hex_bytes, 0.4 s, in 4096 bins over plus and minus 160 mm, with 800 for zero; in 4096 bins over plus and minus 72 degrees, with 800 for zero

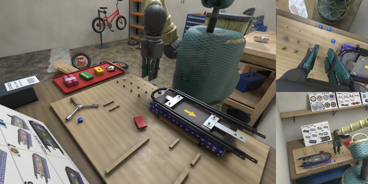R 67 300 590, 1 100 0, 70 -1 -72, 28. Camera 415, 3 56 83, 100 -5 0

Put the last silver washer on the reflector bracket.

81C3B99447FE802801BF1
